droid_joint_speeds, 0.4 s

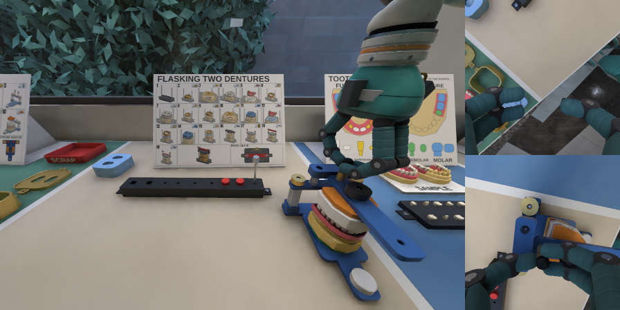R joints 69 57 -56 113 -98 96 53, 411 -183 930, 0 -1 -100, -97 -24 1, 3, tips 0 -14 129, 12 6 130, -12 7 130. L joints 79 102 -63 126 -73 86 -95, 328 356 1039, 0 -1 -100, -74 -67 1, 39, tips 0 28 129, 12 -28 130, -12 -28 130. Torso joints 485. Base. Head 0 28. Camera 200 0 1069, 88 0 -47, 0 -100 0

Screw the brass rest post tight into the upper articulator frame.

[-0.05, -0.04, 0.06, -0.01, -0.02, 0.04, 2.13, 1.00, 0.000, 0.000, 0.000, 0.000, 0.000, 0.000, 0.000, 0.000, 0.000, 0.00, 0.00, 0.00, 0.00, 0.00, 0.00, 0.00, 0.69, 0.000, 0.000, 0.000, 0.000, 0.000, 0.000, 0.000, 0.000, 0.000, 0.001, 0.000, 0.000, 0.000, 0.00, 0.00]
